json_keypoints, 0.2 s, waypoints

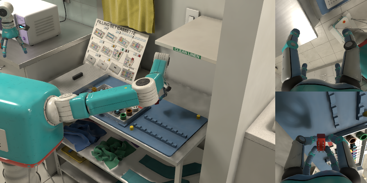R 471 -516 844, -4 9 -99, -10 99 10, 28, tips 0 -21 122, 20 0 123, 0 21 122, -21 0 122. L 410 249 1010, 0 0 -100, 0 -100 0, 126, tips 0 73 123, 73 0 123, 0 -73 123, -73 0 123. Base. Camera -861 -922 1789, 78 29 -55, 35 -94 0
{"right": {"points": [475.5, -527.5, 963.8, 473.2, -540.3, 842.1, 468.4, -492.6, 846.7], "thumb": [0.0, -20.9, 122.3], "index": [20.3, 0.0, 122.7], "middle": [0.0, 20.7, 122.3], "ring": [-21.1, 0.0, 122.2]}, "left": {"points": [409.8, 249.2, 1130.0, 410.0, 176.2, 1009.9, 409.8, 322.3, 1010.0], "thumb": [0.0, 72.7, 123.1], "index": [72.8, 0.0, 123.1], "middle": [0.0, -72.8, 123.1], "ring": [-72.8, 0.0, 123.1]}, "base": [0.0, 0.0, 0.000]}

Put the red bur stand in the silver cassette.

{"right": {"points": [484.9, -481.8, 957.4, 478.7, -481.5, 836.5, 468.5, -450.4, 841.6], "thumb": [0.0, -0.3, 110.9], "index": [-9.9, 0.0, 104.0], "middle": [0.0, -7.6, 104.8], "ring": [8.0, 0.0, 104.8]}, "left": {"points": [409.8, 249.2, 1130.0, 410.0, 176.2, 1009.9, 409.9, 322.3, 1010.0]}}
